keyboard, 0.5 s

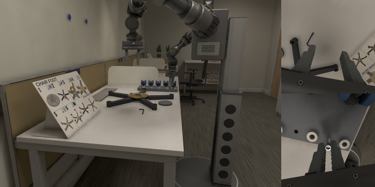R 290 356 1848, 0 100 0, 95 0 31, 12. L -45 97 1128, 0 100 0, -97 0 -23, 50. Base. Camera 429, 0 24 97, 100 0 0

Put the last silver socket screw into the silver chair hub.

R> a59 r29 s37 q33 x12
